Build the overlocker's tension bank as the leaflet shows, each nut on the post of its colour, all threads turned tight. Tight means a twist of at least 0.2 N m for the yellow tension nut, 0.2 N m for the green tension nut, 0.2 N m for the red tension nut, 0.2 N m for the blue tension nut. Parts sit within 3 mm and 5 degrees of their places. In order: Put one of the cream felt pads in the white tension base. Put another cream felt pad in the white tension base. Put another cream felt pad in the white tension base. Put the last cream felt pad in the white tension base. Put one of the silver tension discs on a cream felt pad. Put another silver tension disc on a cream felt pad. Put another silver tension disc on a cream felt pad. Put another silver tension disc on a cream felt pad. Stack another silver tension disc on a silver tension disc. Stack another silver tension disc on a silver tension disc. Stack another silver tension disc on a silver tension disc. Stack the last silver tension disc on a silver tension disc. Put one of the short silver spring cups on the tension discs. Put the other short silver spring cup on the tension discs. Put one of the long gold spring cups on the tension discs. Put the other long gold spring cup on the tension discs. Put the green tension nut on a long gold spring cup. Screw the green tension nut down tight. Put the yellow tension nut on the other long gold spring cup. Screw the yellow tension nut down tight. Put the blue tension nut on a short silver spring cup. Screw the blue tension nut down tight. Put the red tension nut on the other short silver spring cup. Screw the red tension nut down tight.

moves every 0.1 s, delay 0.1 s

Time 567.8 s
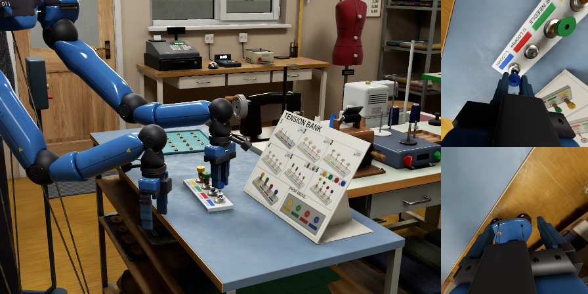C518 R457660579500600500474500403094e382625587 L501652627500600500563500578026e430601663

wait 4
L500500500
L499502500
L499503500
L500504500
L500504500
L500504500
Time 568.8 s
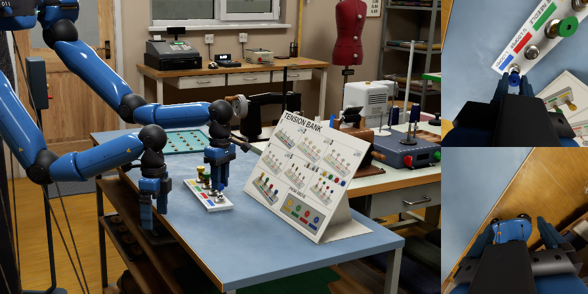C518 R457660579500600500474500403094e382625587 L501653627500600500563500578026e430601663

L500504501
L500504501
L500503500
hold
L500500500
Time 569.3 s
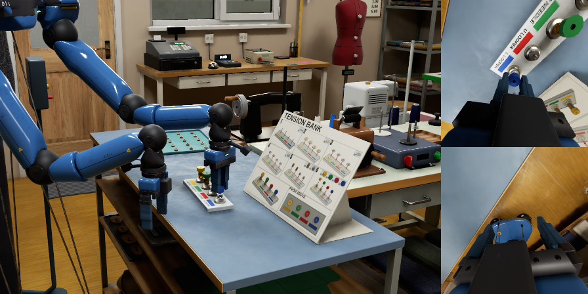C518 R457660579500600500474500403094e382625587 L501656627500600500563500578026e430601663

hold
hold
L500500500500500500510
L500500500500500500508
hold
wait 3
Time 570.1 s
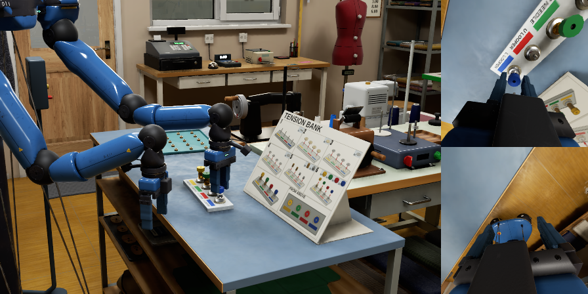C518 R457660579500600500474500403094e382625587 L501656627500600500563500578034e430601663

L499500500500506500500
L500500500500518500500
L500500500500520500486
L500499500500511500500
hold
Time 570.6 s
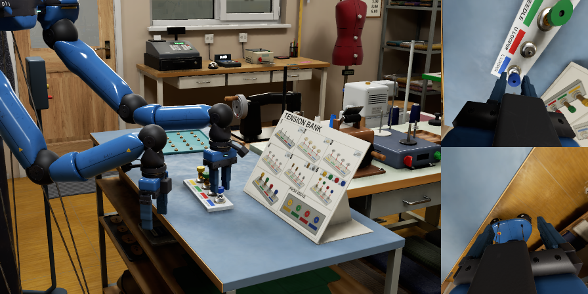C518 R457660579500600500474500403094e382625587 L501656627500600500578500562033e430601663

hold
hold
hold
L500499501500511500500
L500499501500534500500
L500499501500551500500
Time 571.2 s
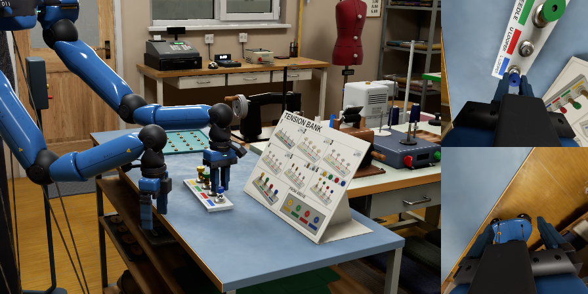C518 R457660579500600500474500403094e382625587 L501656627500600500587500550024e430601663

L500500500500556500500
L500500500500557500500
L500499500500557500500
L500499501500557500500
L500499501500557500500
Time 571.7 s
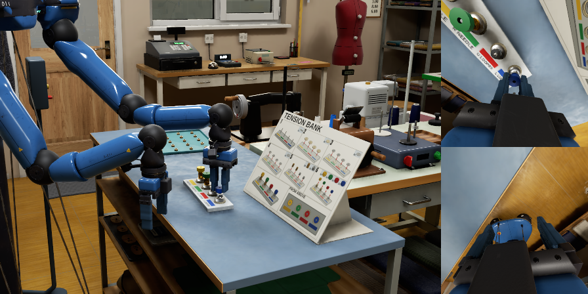C518 R457660579500600500474500403094e382625587 L501656627500600500586500448024e430601663

L500499501500556500500
L500500500500557500500
L500500500500557500500
L500500500500557500500
L500500501500557500500
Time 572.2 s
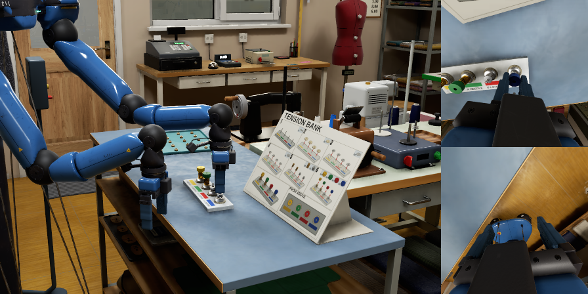C518 R457660579500600500474500403094e382625587 L501656627500600500495500400024e430601663

L500499501500557500500
L500499501500557500500
L500499500500557500500
L500500500500557500500
L500500500500557500500
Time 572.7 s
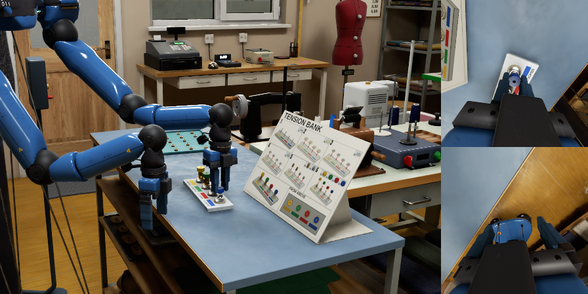C518 R457660579500600500474500403094e382625587 L501656627500600500409500458024e430601663

L500500501500557500500
L500499501500557500500
L500499501500557500500
L500499500500557500500
L500500500500557500500
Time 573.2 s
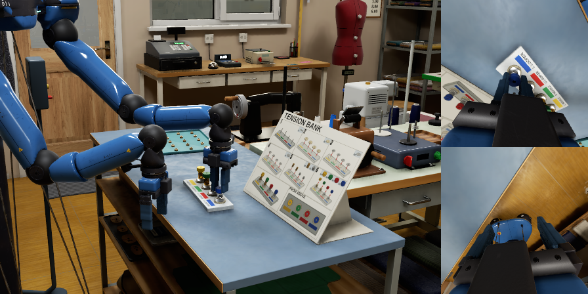C518 R457661579500600500474500403094e382625587 L501656627500600500420500561024e430601663

L500500500500557500500
L500500501500557500500
L500499501500557500500
L500499501500546500510
L500499500500523500500
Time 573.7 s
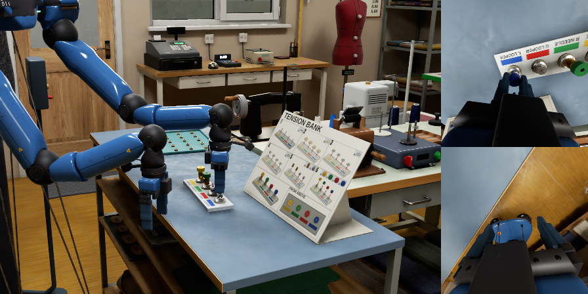C518 R457661579500600500474500403094e382625587 L501656627500600500514500599024e430601663

L500499500500506500500
hold
L499500500500500500500
hold
L499500500500489500500
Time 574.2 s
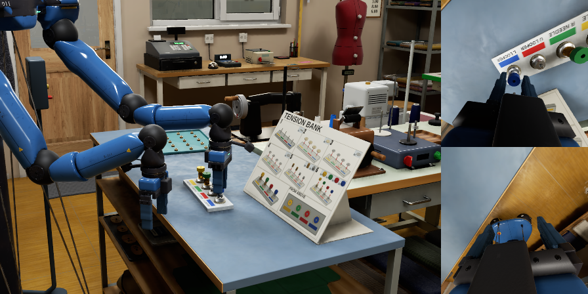C518 R457660580500600500474500403094e382625587 L501656627500600500526500597034e430601663

L500500500500467500500
L500500500500451500500
L500499500500446500500
L500500500500445500500
L500500500500444500500
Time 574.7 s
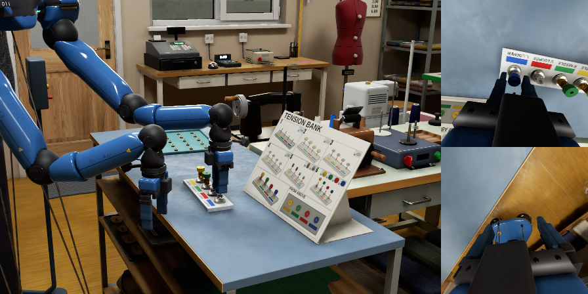C518 R457660579500600500474500403094e382625587 L501656627500600500454500589034e430601663

L499499500500444500500
L499499501500445500500
L500500500500445500500
L500500500500444500500
L500499500500444500500
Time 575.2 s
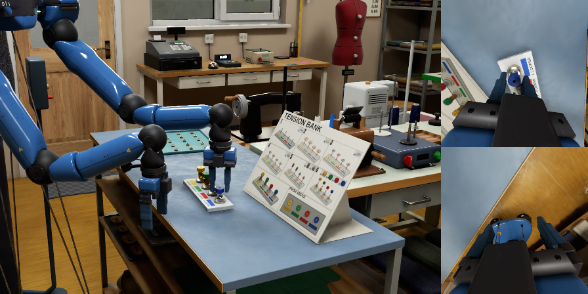C518 R457660579500600500474500403094e382625587 L501656627500600500400500503034e430601663

L500500500500445500500
L500500500500445500500
L499499500500445500500
L499499500500445500500
L500500500500444500500
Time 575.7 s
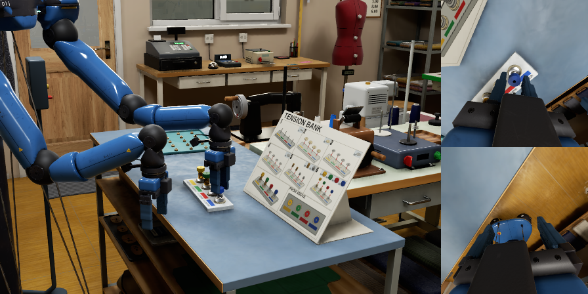C518 R457660579500600500474500403094e382625587 L501656627500600500448500415034e430601663

L500500500500444500500
L500499500500445500500
L500499500500445500500
L500500500500444500500
L499500500500445500500
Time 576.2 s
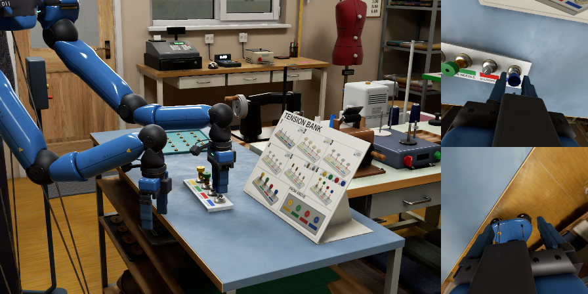C518 R457660579500600500474500403094e382625587 L501656627500600500549500413034e430601663

L499500500500445500500
L500500500500445500500
L500499501500444500500
L500499501500444499500
L500500500500445499500
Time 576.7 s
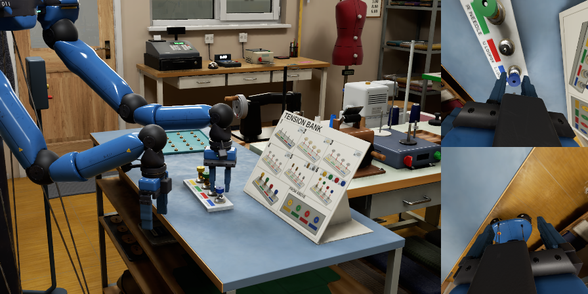C518 R457660579500600500474500403094e382625587 L501656627500600500600500501034e430601663

L500500500500456500485
L500499500500477500500
hold
L499500500
hold
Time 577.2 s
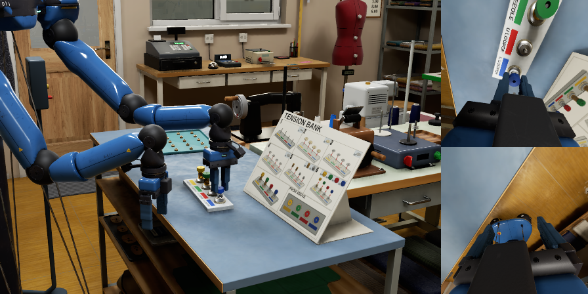C518 R457660579500600500474500403094e382625587 L501656627500600500587500550025e430601663

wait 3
L500500500500523500500
L500500500500547500500
L500500500500555500500
L500500500500555500500
L500500500500555500500
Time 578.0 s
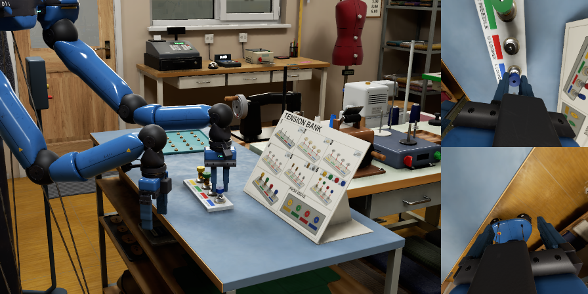C518 R457660579500600500474500403094e382625587 L501656627500600500600500496024e430601663

L500500500500556500500
L500500500500556500500
L500500500500555500500
L500500500500555500500
L500500500500556500500
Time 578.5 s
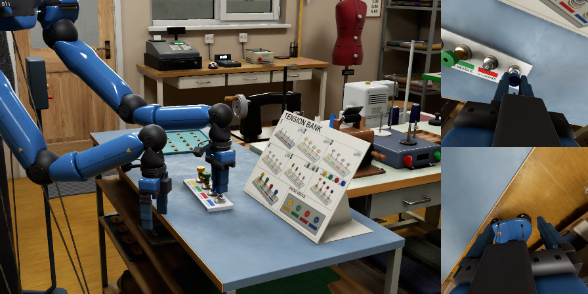C518 R457660579500600500474500403094e382625587 L501656627500600500546500411024e430601663

L500500501500556500500
L500500501500555500500
L500500501500555500500
L500500500500555500500
L500500500500556500500
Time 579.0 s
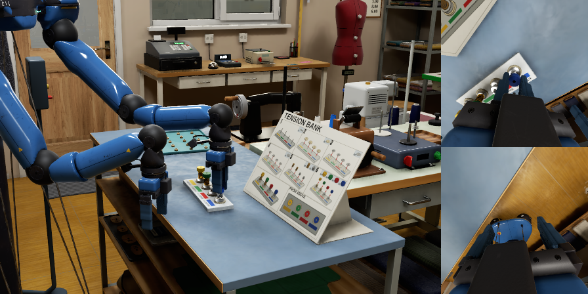C518 R457660579500600500474500403094e382625587 L501656627500600500445500416024e430601663

L500500500500556500500
L500500501500556500500
L500500501500555500500
L500500501500555500500
L500500501500555500500
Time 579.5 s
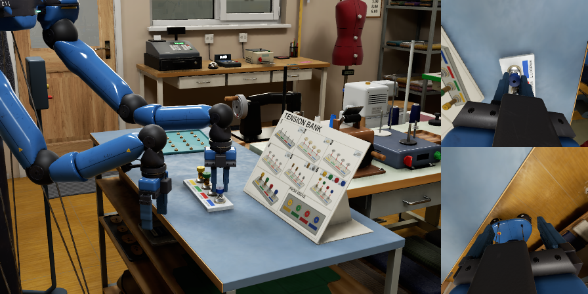C518 R457660579500600500474500403094e382625587 L501656627500600500400500507024e430601663

L500500501500556499500
L500500501500556499500
L500500501500556500500
L500500501500555500500
L500500501500555500500
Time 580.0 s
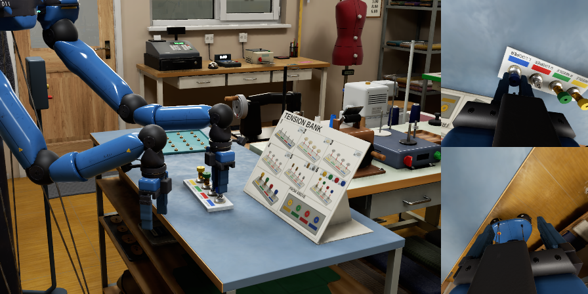C518 R457660579500600500474500403094e382625587 L501656627500600500457500590024e430601663

L500500501500552500510
L500500500500532500500
L500500500500511500500
hold
hold
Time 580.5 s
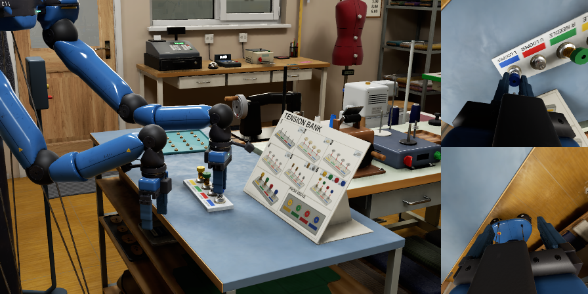C518 R457660579500600500474500403094e382625587 L501656627500600500526500597027e430601663

hold
L500500500500496500500
L499500500500477500500
L499499500500456500500
L500499500500446500500
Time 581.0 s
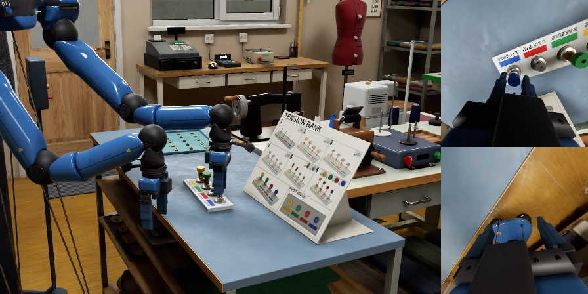C518 R457660579500600500474500403094e382625587 L501656627500600500511500599034e430601663

L500500500500444500500
L500500500500445500500
L500500500500445500500
L500499500500444500500
L499499501500444500500
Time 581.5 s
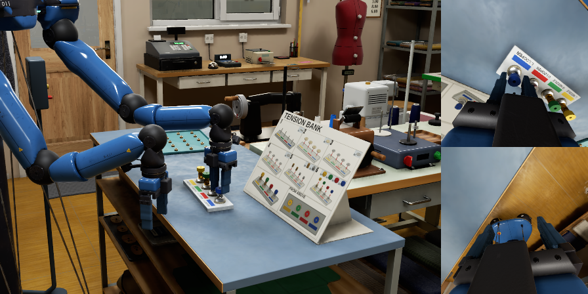C518 R457660579500600500474500403094e382625587 L501656627500600500420500560034e430601663

L499500501500445500500
L500500500500445500500
L500499500500445500500
L500499500500445500500
L500500500500444500500
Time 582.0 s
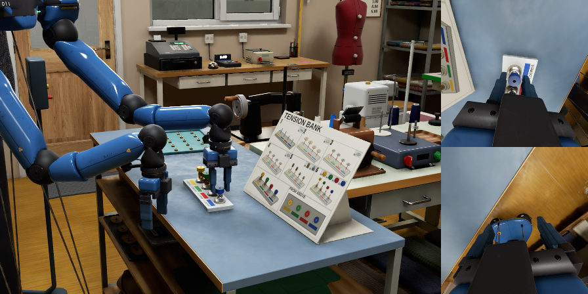C518 R457660579500600500474500403094e382625587 L501656627500600500408500460034e430601663

L500500500500444500500
L500499500500444500500
L500499500500445501500
L499500500500445501500
L499500500500444500500
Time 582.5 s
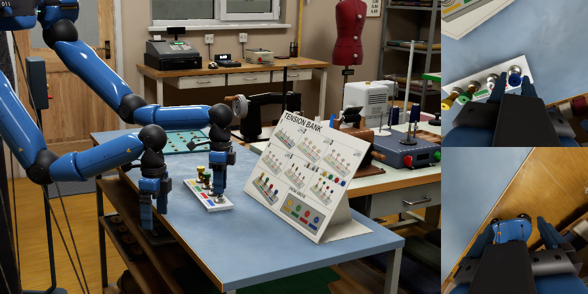C518 R457660579500600500474500403094e382625587 L501656627500600500490500400034e430601663

L500500500500444500500
L500499500500445500500
L500499500500445500500
L499500500500445500500
L500500500500444500500
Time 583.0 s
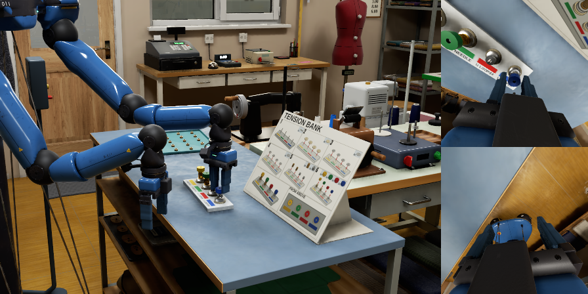C518 R457660579500600500474500403094e382625587 L501656627500600500582500443034e430601663

L500500500500444500500
L500499500500445500500
L499500500500449500485
L500500500500468500500
L500500500500489500500
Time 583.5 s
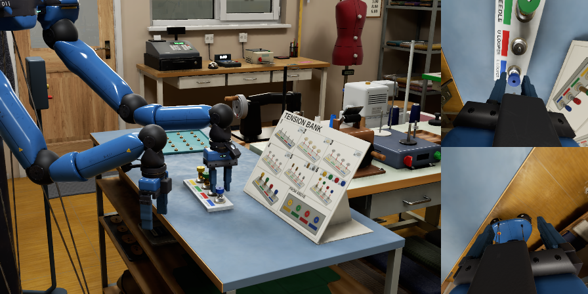C518 R457660579500600500474500403094e382625587 L501656627500600500591500541034e430601663

hold
hold
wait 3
L500499500500523499500
L500499500500547499500
L500499500500555500500
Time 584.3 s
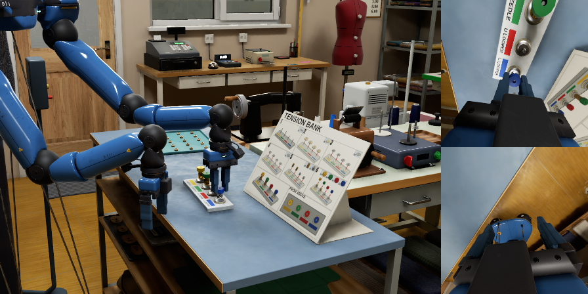C518 R457660579500600500474500403094e382625587 L501656627500600500593500537024e430601663

L500499500500555500500
L500499500500555500500
L500499500500555500500
L500499500500556500500
L500499500500556500500
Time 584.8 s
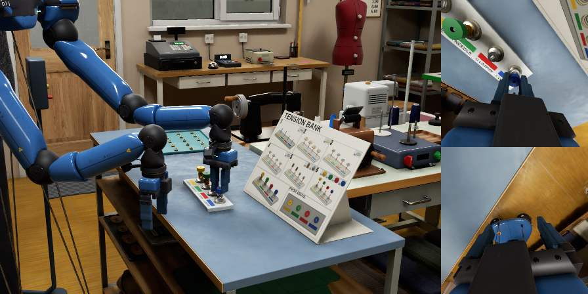C518 R457660579500600500474500403094e382625587 L501656627500600500579500438024e430601663

L500499500500555500500
L500499500500555500500
L499499500499556500500
L499499500499556500500
L499499501500556500500
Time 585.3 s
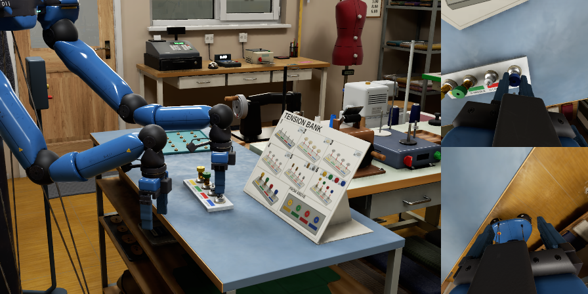C518 R457660579500600500474500403094e382625587 L501656627500600500485500401024e430601663

L500499501500556500500
L500499501500555500500
L500499501500555500500
L500499501500556500500
L500499501500556500500
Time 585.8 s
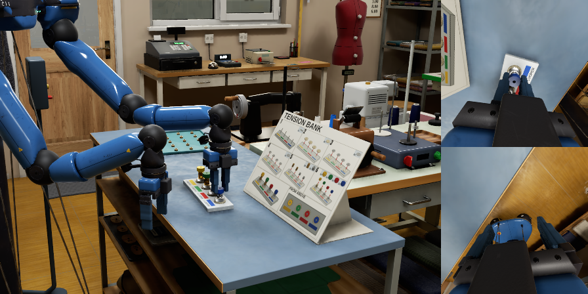C518 R457660579500600500474500403094e382625587 L501656627500600500406500465024e430601663

L500499501500555500500
L500499501500555500500
L500499501500556500500
L500499501500556500500
L500499501500556500500
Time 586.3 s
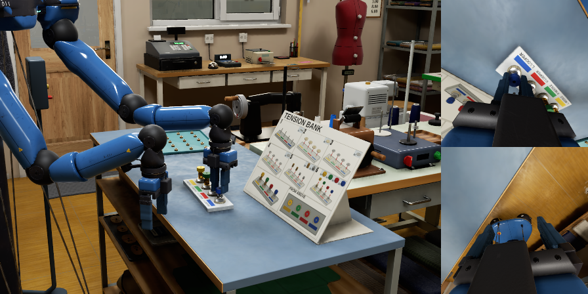C518 R457660579500600500474500403094e382625587 L501656627500600500424500565024e430601663

L500499501500555500500
L500499501500555500500
L500499501499552500510
L500499501499532500500
L500499501500511500500
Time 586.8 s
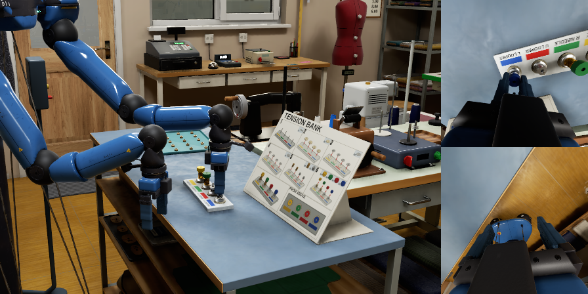C518 R457660579500600500474500403094e382625587 L501656627500600500517500599025e430601663

hold
hold
hold
L499500499500496500500
L500500499500476500500
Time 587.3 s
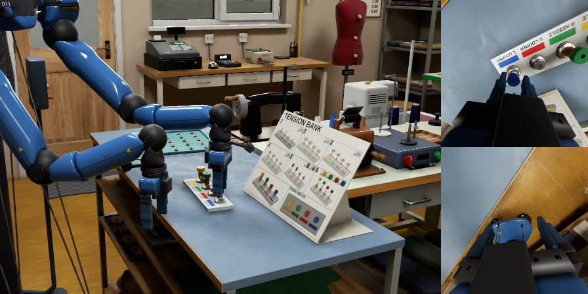C518 R457660580500600500474500403094e382625587 L501656627500600500526500597034e430601663

L500500500500456500500
L500500500500447500500
L499500500500445500500
L499499500500444500500
L500499500500444500500
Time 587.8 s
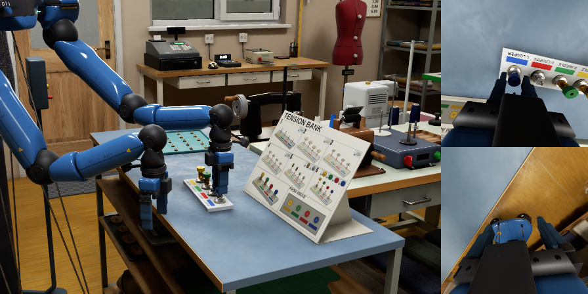C518 R457660579500600500474500403094e382625587 L501656627500600500452500588034e430601663

L500500500500444500500
L500500500500445500500
L500500500500445500500
L500499500500445500500
L499499500500444500500
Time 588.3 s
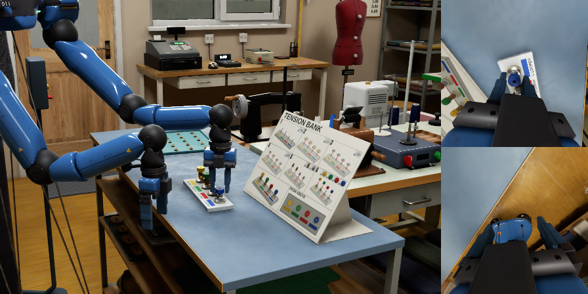C518 R457660579500600500474500403094e382625587 L501656627500600500400500501034e430601663

L499500500500444500500
L500500500500445500500
L500499500500445500500
L500499500500444500500
L500500500500444500500
